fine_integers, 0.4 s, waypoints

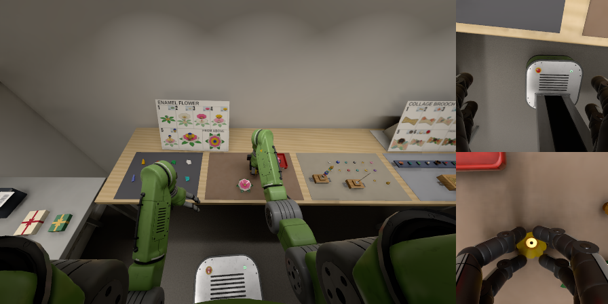R 549 -181 24, 0 0 -100, -100 7 0, 6, tips 18 -13 147, 18 9 148, -18 15 146, -18 -14 147. L 343 182 104, 0 0 -100, 0 -100 0, 126, tips 18 74 147, 18 -74 147, -18 -74 147, -18 74 147. Base. Camera 108 -5 743, 63 -4 -78, -6 -100 0
54928,-18051,2361,21449,-22926,-6,604,1828,-1338,14689,1842,866,14755,-1842,1527,14615,-1842,-1433,14699,34329,18168,10352,31409,7,-11,12610,1842,7401,14657,1842,-7409,14653,-1842,-7409,14653,-1842,7409,14653,0,0,0

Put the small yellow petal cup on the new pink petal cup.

54960,-18036,2179,21455,-22921,-20,0,1828,-596,14391,1842,-133,14246,-1842,605,14313,-1842,-315,14295,34356,18163,10346,31407,7,-4,12610,1842,7401,14657,1842,-7409,14653,-1842,-7408,14653,-1842,7409,14653,6,0,1
